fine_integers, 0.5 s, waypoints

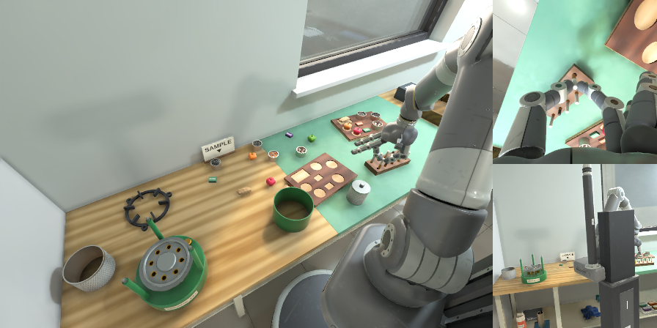R 218 -511 93, 1 0 -100, 98 19 1, 4, tips 0 -14 175, 30 117 164, 0 13 178, -30 116 164. Camera 184 353 767, 48 -50 -72, -74 -67 -4
21788,-51081,9282,19914,24204,183,386,0,-1420,17541,3034,11652,16408,0,1296,17786,-3034,11631,16426

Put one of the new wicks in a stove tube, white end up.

24330,-48813,17797,19924,24223,194,0,0,-418,17068,3034,10848,16943,0,-481,16978,-3034,10826,16977
